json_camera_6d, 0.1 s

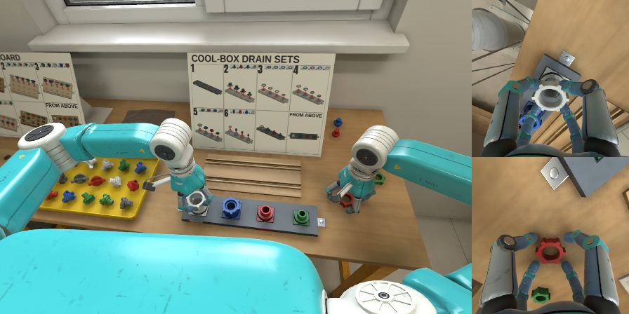R 301 111 672, 8 61 79, 7 -79 61, 58, tips 0 -36 123, 36 0 123, 0 36 123, -35 0 123. L -105 112 655, 12 68 72, -90 -23 37, 41, tips 0 27 122, 27 0 122, 0 -27 122, -27 0 122. Base. Camera 630, -8 -62 -78
{"right": {"position": [0.301, 0.111, 0.672], "rotation": [-0.994, -0.003, 0.107, 0.067, -0.790, 0.610], "gripper": 0.058, "thumb": [0.000, -0.036, 0.123], "index": [0.036, 0.000, 0.123], "middle": [0.000, 0.036, 0.123], "ring": [-0.035, 0.000, 0.123]}, "left": {"position": [-0.105, 0.112, 0.655], "rotation": [-0.420, 0.693, -0.585, -0.900, -0.235, 0.368], "gripper": 0.041, "thumb": [0.000, 0.027, 0.122], "index": [0.027, 0.000, 0.122], "middle": [0.000, -0.027, 0.122], "ring": [-0.027, 0.000, 0.122]}, "base": [0.000, 0.000, 0.000]}

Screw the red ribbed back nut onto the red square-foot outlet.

{"right": {"position": [0.301, 0.112, 0.673], "rotation": [-0.994, -0.003, 0.106, 0.067, -0.790, 0.609], "gripper": 0.058, "thumb": [0.000, -0.036, 0.123], "index": [0.036, 0.000, 0.123], "middle": [0.000, 0.036, 0.123], "ring": [-0.036, 0.000, 0.123]}, "left": {"position": [-0.105, 0.117, 0.660], "rotation": [-0.411, 0.696, -0.589, -0.904, -0.227, 0.362], "gripper": 0.026, "thumb": [0.000, 0.016, 0.118], "index": [0.009, -0.001, 0.114], "middle": [0.001, -0.009, 0.114], "ring": [-0.009, -0.001, 0.115]}, "base": [0.000, 0.000, 0.000]}
